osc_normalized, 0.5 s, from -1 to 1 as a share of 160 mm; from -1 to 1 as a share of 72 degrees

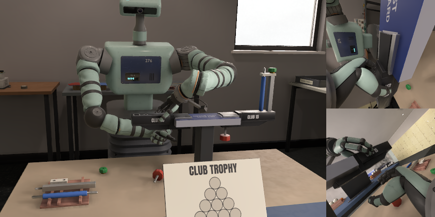R 471 57 124, 90 42 -3, 42 -89 19, 45, tips 13 10 105, 18 66 106, 4 68 106. L 494 19 220, 0 -67 -75, 100 -1 0, 34, tips 12 -13 105, 17 -59 105, 3 -60 105. Base. Camera 1562 -181 498, -96 19 -22, 19 98 2

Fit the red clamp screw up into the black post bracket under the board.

[0.200, -0.458, -0.088, -0.129, 0.246, 0.269, 0.12, 0.001, 0.019, -0.001, 0.000, -0.021, 0.000, 0.000, 0.001, -0.006, 0.001, -0.003, 0.000, 0.000, 0.000, 0.000, 0.52, 0.000, 0.000, 0.000, 0.000, 0.000, 0.000, 0.000, 0.000, 0.000, 0.000, 0.000, 0.000]
